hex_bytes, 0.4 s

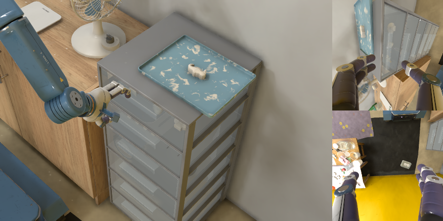R -385 921 353, 0 100 0, 66 0 75, 126, tips 0 -75 146, 12 74 147, -12 74 147. L -95 921 847, 46 64 62, -41 77 -49, 57, tips 0 40 146, 12 -35 147, -12 -35 147. Camera 1125, 3 74 67, 100 -4 0

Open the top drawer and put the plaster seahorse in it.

8008008008008008000008008008008008008008008008008268EBA2DB9B7CE7DBA128007D17FA80080D7FB80080D7FB
